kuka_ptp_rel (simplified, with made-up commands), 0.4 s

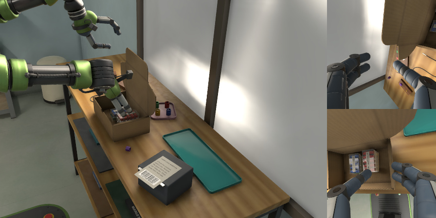R joints -3 -15 93 58 -60 64, 451 -100 127, 45 16 -88, -1 -98 -19, 39, tips 0 -28 145, 12 28 146, -12 28 146. L joints -21 -12 120 -5 -95 20, 497 114 295, 81 1 -59, -59 0 -81, 44, tips 0 32 145, 12 -30 146, -12 -30 146. Torso joints 826. Base. Camera 117 -989 682, 42 75 -51, 88 -47 3

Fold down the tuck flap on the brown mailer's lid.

R: PTP_REL {A1 3.05, A2 3.45, A3 -13.12, A4 8.29, A5 0.92, A6 -13.63}
R: GRIP(39.6)
L: PTP_REL {A1 -7.01, A2 7.35, A3 -9.76, A4 -1.50, A5 1.67, A6 6.95}
L: GRIP(45.0)
